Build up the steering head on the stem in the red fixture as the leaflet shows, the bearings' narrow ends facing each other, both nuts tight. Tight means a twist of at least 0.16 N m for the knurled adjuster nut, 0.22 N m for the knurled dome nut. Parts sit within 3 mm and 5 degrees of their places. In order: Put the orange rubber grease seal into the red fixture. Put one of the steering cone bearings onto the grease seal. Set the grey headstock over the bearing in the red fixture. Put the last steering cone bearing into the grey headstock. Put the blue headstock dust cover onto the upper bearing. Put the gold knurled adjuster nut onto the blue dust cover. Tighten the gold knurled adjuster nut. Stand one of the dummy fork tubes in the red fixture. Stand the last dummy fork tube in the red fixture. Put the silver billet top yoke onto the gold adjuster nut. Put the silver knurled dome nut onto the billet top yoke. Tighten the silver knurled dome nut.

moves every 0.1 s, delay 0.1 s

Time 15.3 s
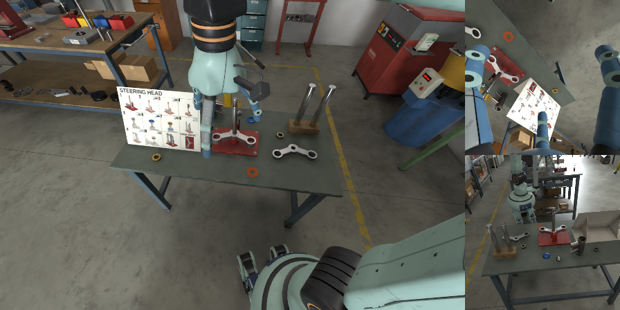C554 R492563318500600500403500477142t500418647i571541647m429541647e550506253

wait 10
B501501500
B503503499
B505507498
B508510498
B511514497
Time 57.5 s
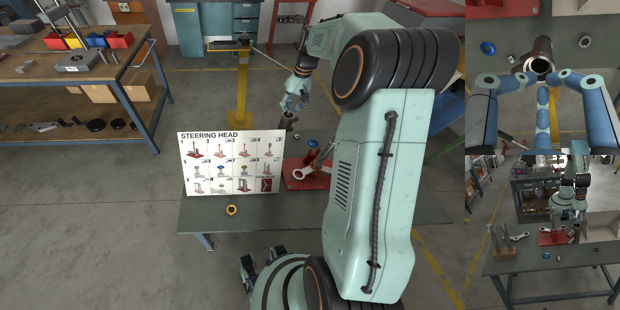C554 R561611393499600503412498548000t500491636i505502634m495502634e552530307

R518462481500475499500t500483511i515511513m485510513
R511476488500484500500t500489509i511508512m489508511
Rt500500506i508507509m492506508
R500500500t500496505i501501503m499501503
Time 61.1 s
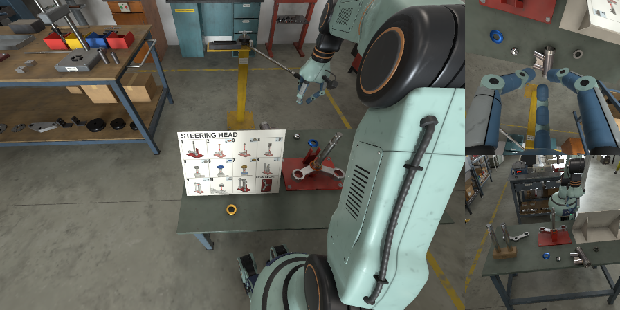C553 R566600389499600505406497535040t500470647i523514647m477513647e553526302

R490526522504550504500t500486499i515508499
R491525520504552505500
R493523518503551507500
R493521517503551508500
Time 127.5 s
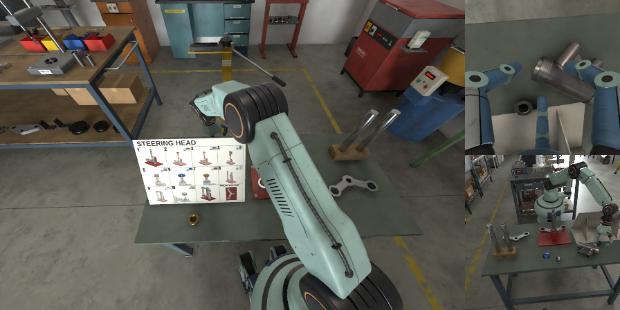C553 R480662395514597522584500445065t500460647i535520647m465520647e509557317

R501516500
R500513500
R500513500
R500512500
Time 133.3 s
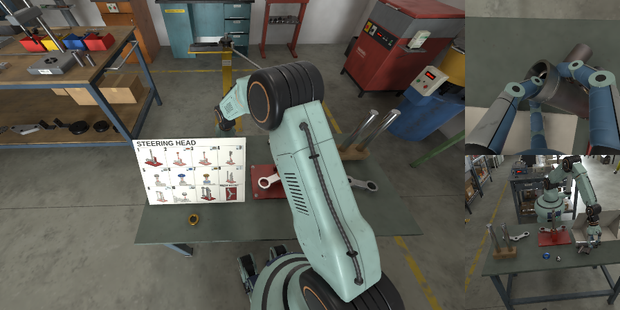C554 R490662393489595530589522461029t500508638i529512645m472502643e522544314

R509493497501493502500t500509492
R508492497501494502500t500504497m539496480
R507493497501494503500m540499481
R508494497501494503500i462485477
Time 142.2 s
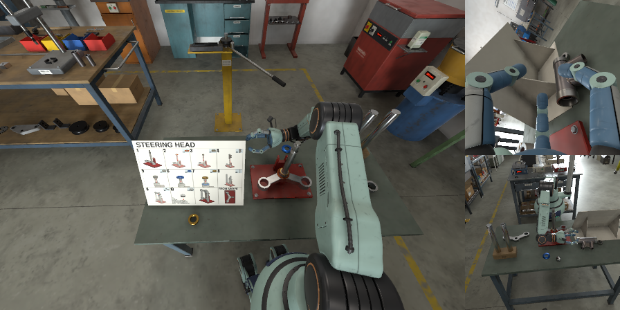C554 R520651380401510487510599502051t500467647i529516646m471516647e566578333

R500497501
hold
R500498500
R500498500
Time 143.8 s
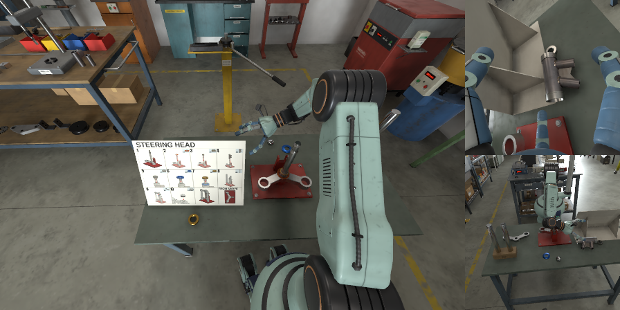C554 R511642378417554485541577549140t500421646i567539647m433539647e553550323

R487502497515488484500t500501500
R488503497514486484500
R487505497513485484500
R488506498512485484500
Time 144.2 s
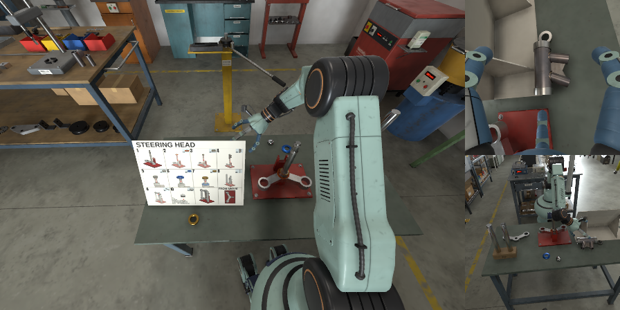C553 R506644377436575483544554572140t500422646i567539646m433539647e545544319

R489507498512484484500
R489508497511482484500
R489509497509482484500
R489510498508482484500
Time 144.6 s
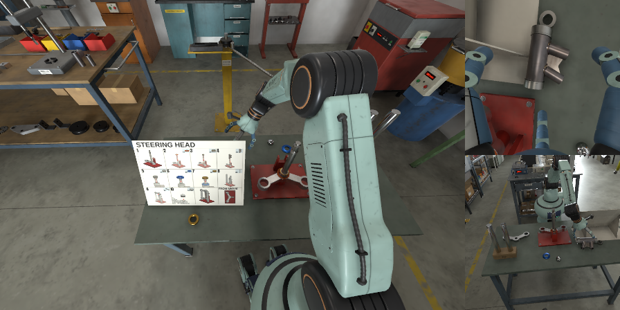C553 R502648376460590483533531589140t500422646i567539646m433539647e537541316

R489511498506482485500
R489513498505481485500
R490515498504481485500
R491515498503484486500
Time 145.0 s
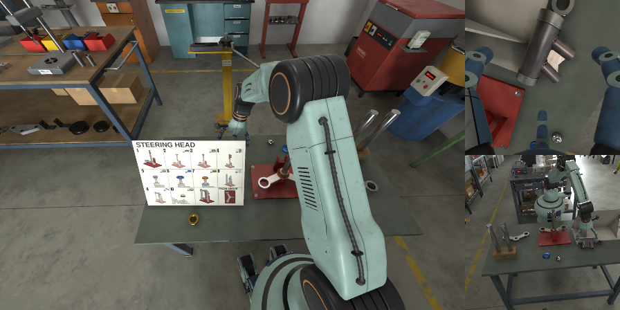C554 R498653375483597483514520597140t500422646i567539646m433539647e530543316

R492514498502487489500
R495512499501493494500
R498510500500497497500
R499506499
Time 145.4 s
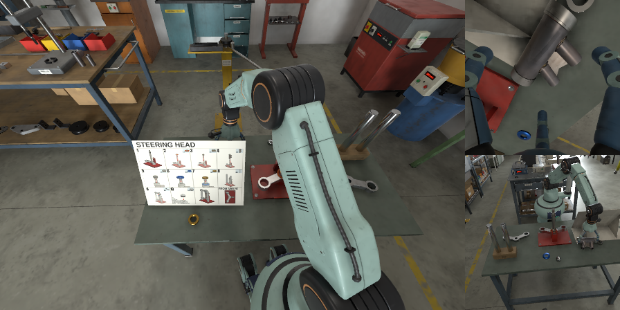C554 R496660374499599483501517599140t500422646i567539646m433539647e522549318

hold
hold
hold
R499509496500500501500
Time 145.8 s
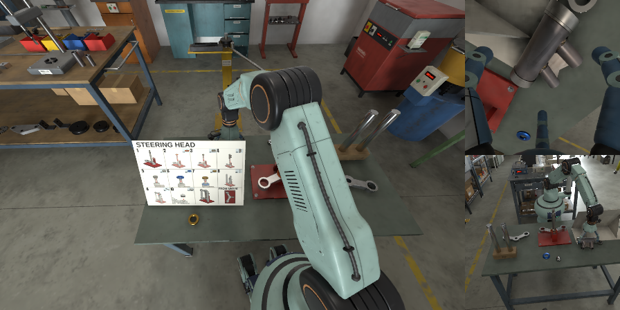C553 R496660374499599483501517599140t500422646i567539646m433539647e522549318

R497518492
R497521490
R497521491501500500500
R498519494
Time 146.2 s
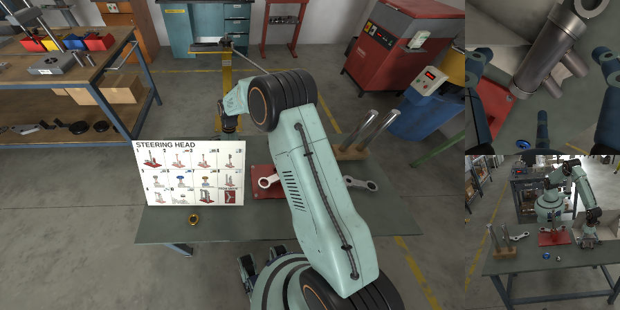C554 R495669370499599484501517599140t500422646i567539646m433539647e520551319

R499516497
R500515497
R500514498
R500513498
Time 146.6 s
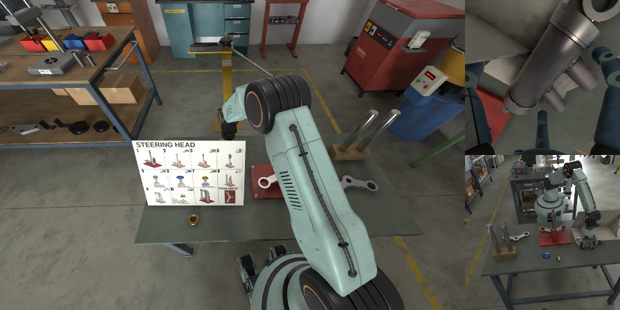C554 R494675369499599484501516599140t500422646i567539646m433539647e519554320

R500510498
R500506499
hold
hold
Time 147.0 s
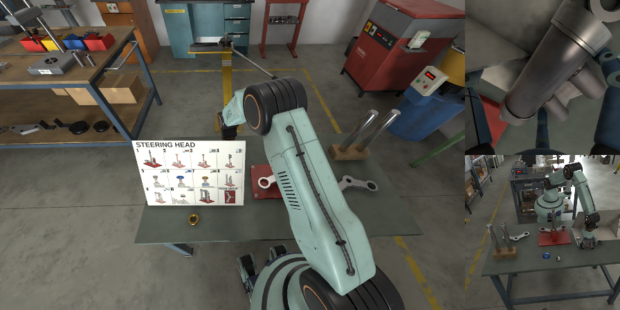C554 R494678369499599484501516599140t500422646i567539646m433539647e519556321

hold
R499500499t500505500i495497500m504498500
hold
R499499499t500505500i495497500m504498500
Rt500503500i496497500m504498500
R498500500i496497500m504498500
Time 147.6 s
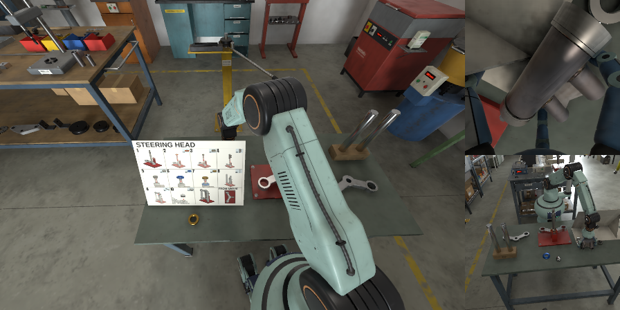C554 R494678368499599484501516599128t500428647i562536647m437536647e519556321

Rt500502500i496498500m504498500
R499500499t500503500i495498500m504498500
Rt500503500i495498500m504498500
R500500500t500503500i495497500m504498500
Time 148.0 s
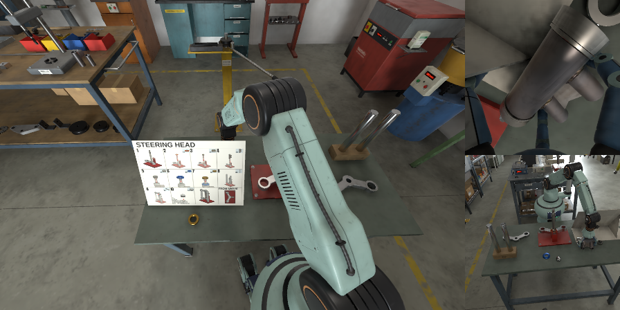C554 R494678368499599484501516599118t500431647i557533646m442534647e519556321

Rt500503500i495497500m504498500
Rt500504500i500500501m504497500
Rt500504500i501500500m504497500
Rt500504500m504497500
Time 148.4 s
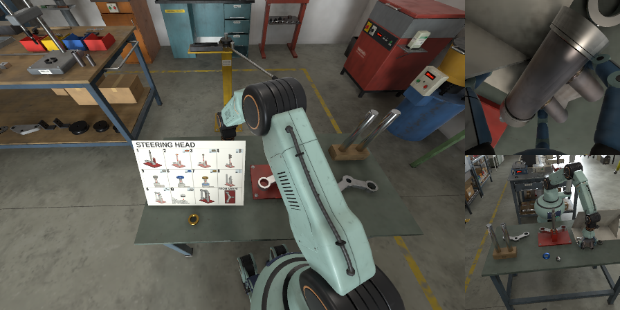C554 R493678368499599484501516599111t500435647i555532647m447531647e519556321

Rt500504500m504498500
Rm504498500
Rt500503500m504498500
Rt500503500m504498500
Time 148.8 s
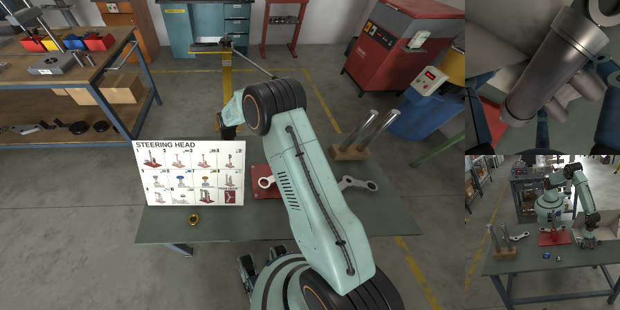C554 R494678368499599484501516599105t500440647i556532646m451528647e519556321

Rt500503500m504498500
Rt500500501i496498501
Rt500510500i482490501m516491499
Rt500524497i465480496m532482492
Rt500536493i451472487m545475483
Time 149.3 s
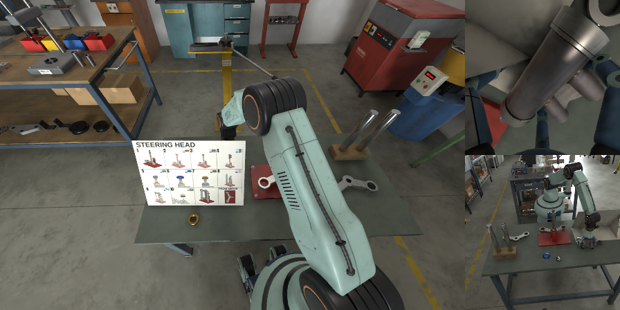C554 R494678368499599484501516599098t500443647i554531647m454525647e519556321

Rt500527493
Rt500517495i454480487m541484484
Rt500516495i456482488
R500496500501500501500i462487489m531489488
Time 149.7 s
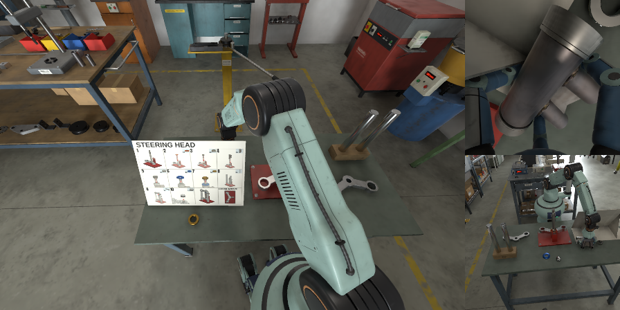C554 R494679368499599483501517599063t500466644i544518646m465513644e519556321

Rt500509498i466491491m528492491
hold
hold
R500496501m529491491
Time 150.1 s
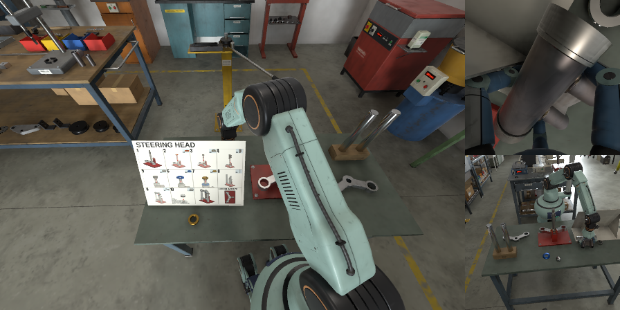C554 R494679368498599484501516599058t500468644i541515645m467511643e519556321

R500495501t500510497
R501494502
R501493502
R501491503m529490490
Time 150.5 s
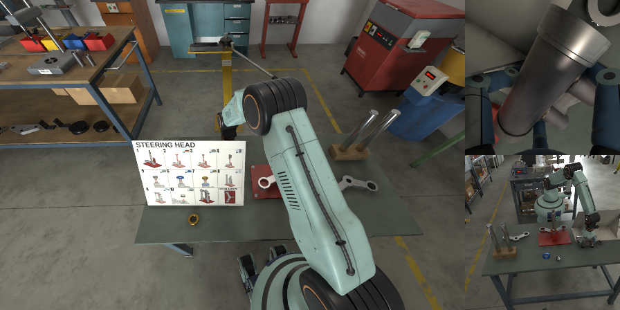C554 R494678369498599484501516599058t500468644i541515646m467511643e519555321

R502487503
R502486503
R502488503
R501492503
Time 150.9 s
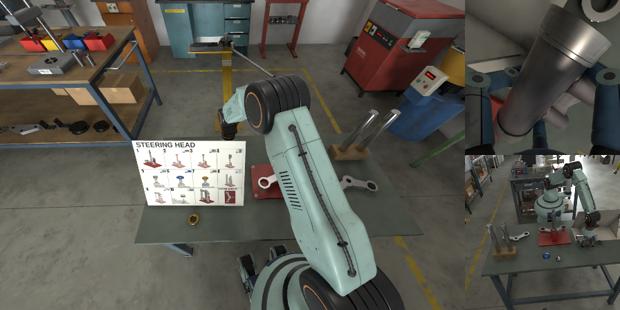C554 R494674370498599484501516599058t500468644i541515646m466511643e520554320

R501494502i466491491
hold
hold
R500496501m528490491
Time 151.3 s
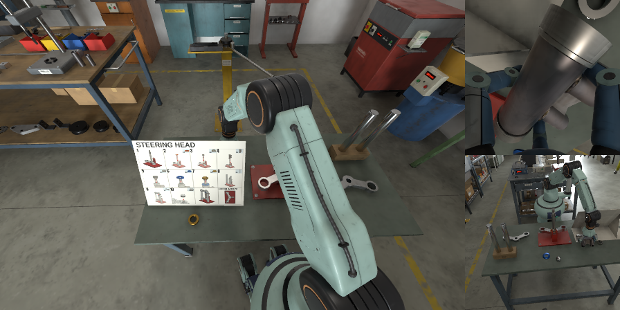C554 R495673371498599484501516599058t500468644i541516646m466511643e520553320

R500490504
R500483507
R501472510502500504500
R503464513503501508500
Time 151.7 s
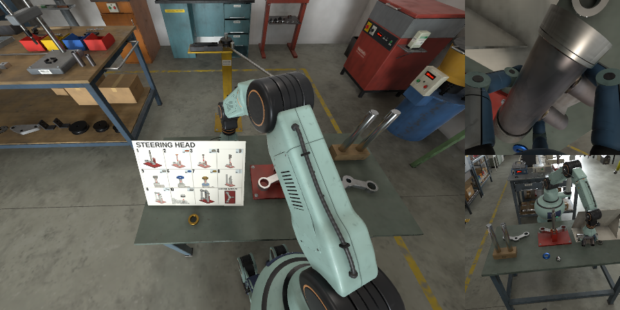C554 R495668373497599484500516599058t500468644i540516646m466511643e521553319

R506458514503502511500
R507454514503503514500
R509451513504503517500
R511451511504503518500
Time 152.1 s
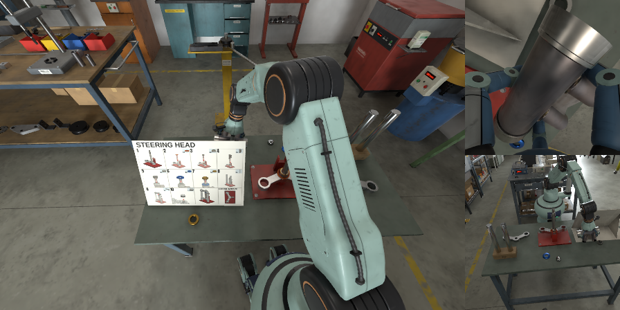C554 R496651379479597489501511599058t500468644i540516646m466510643e528544316

R513452508504503520500
R514452505504503521500
R515452503505504522500
R516454500504504522500
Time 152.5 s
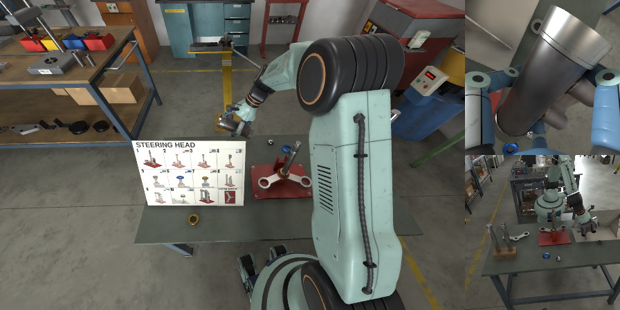C554 R501630382451587497503506600058t500468644i539516646m465510643e539534310

R519454497504503523500
R520456494504503523500i469490491
R522457491504503523500m531492491
R523460487503503523500
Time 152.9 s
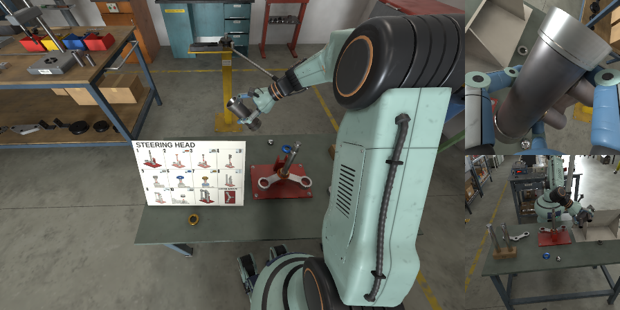C554 R509608380421562506508500600057t500469644i538515646m464509643e550526302

R524463482503503522500
R525466478503502521500
R527470474503501521500m532493490
R527475472502501520500i471491491
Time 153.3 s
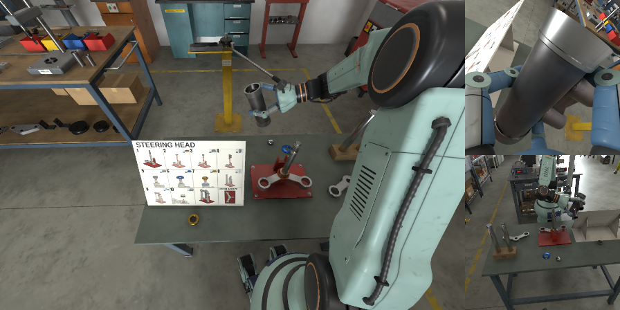C554 R520593371406532512512499599055t500470643i537514645m464508644e557522296

R528480468502501518500t499508497i472491492
R528485466502500516500t499508497i473492492
R527489465501500514500t499508497
R525493468501500511500t499507498
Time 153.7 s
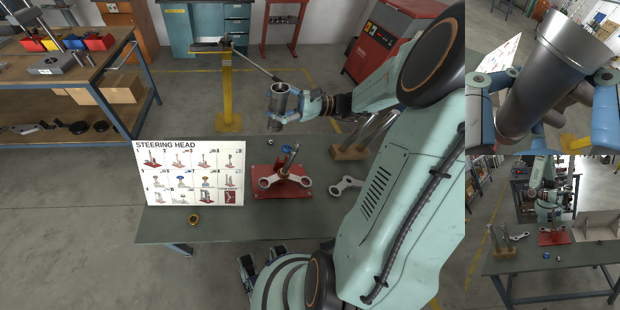C554 R530586359402510515515499599054t500470643i536514644m463508644e561521293

R521496472500499506500t499507498i474492493m533494490
R516498478500499502500t499507498
R512499484500499501500t499507498
R508500490t499507498
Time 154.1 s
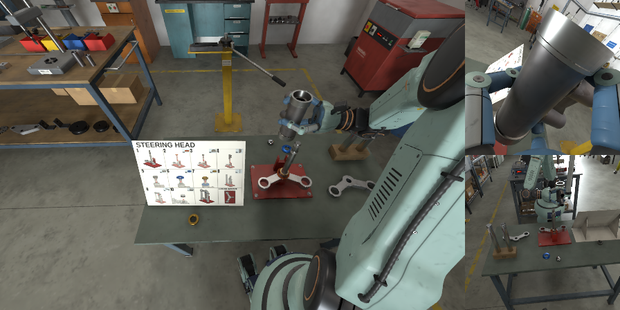C554 R539584348401501516516499599054t500470643i536513644m464508644e566520290

R504500495t499507498i475493494m533495490
Rt499507498
Rt499507498
R499499499500499499500t499507498
R501499500t499507498
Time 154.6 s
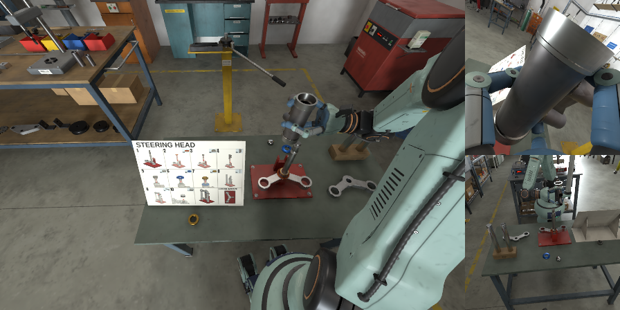C554 R540585346401500515515500599054t500470643i536513644m464508643e567520290

R508499500500501498500t499507498i476493494
R515499500500502497500t499507498m534496490
R519501500500502497500t499507498
R518503501500502497500t499507497
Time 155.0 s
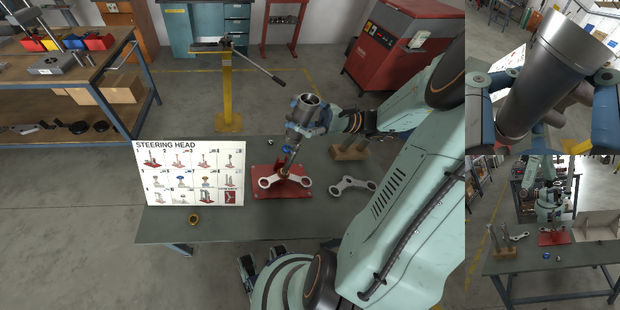C554 R545585346401503516516500599054t500470643i536513644m464509643e569520290

R512507501t499507498
R507511500t499507498
R503513500t499506498i476494495
R501512500t499507498
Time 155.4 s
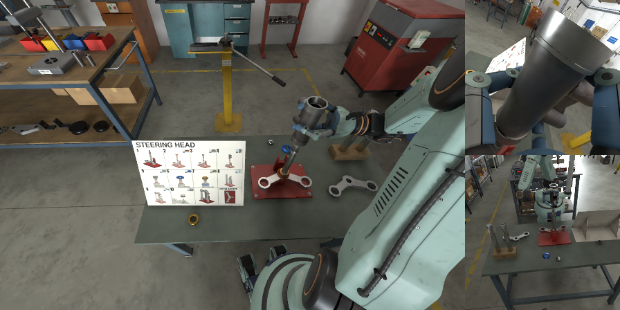C554 R550590347402504518518500598054t500470643i536513644m464509644e572523293

R500512499t499507498
R500512499t499507498i476494495
R500512500t499506498
R500513500t499506498
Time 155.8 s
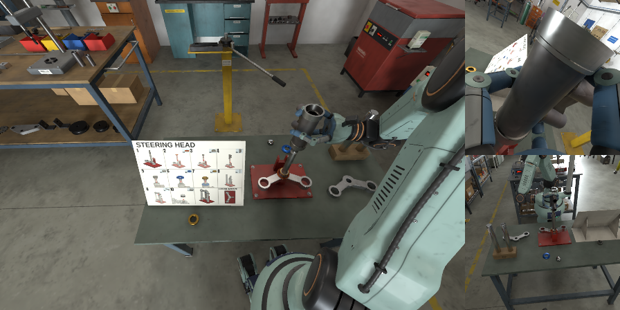C554 R550595347402504518518500598054t500470643i537513645m464509644e574525295

R500519499t499506498i477494495
R500525499t498506498
R501528500t498506498
R501529500t498506498i477495495
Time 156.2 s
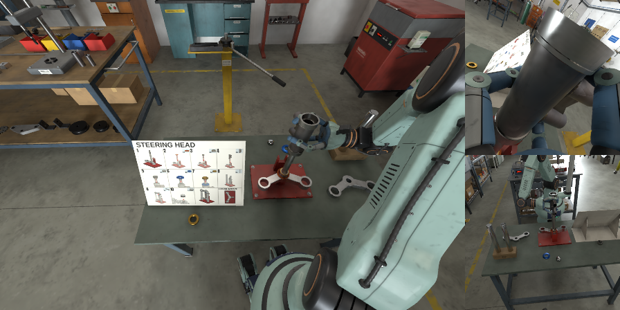C554 R550605347402504518518500598054t500470643i537513645m464509644e578532301

R500530500t498506498
R500529499t498506498
R500528499t498506498
R500529499t498506498
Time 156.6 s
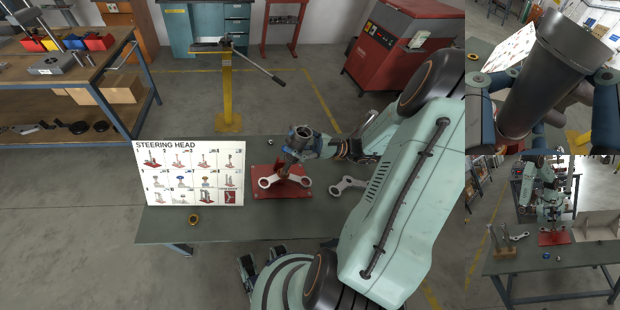C554 R550617347402504518518499598054t500470643i537513645m464509644e582538306

R500527499t498506498
R500523500t498506498
R500518500t498506498
R500515499t498506498
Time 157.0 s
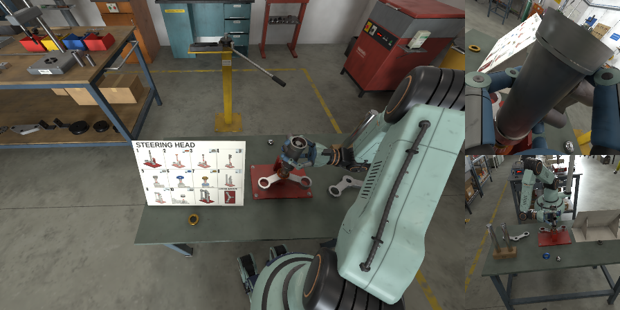C554 R550630347402504518518500598054t500470643i537513645m464509644e586549313

R501513499t498506498
R501513499t498506498i477496495
R500512500t498506498
R500512500t498506498
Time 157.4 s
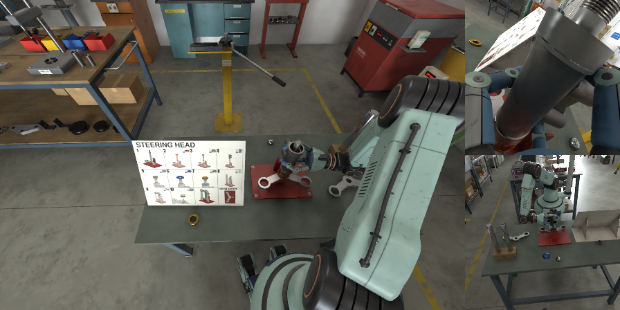C554 R550636346402504518518499598054t500470643i537513645m464509644e588552315

R500510500t498506498i476496495
R500507499t498506498
R500505499t498506498
R500505500t498505498
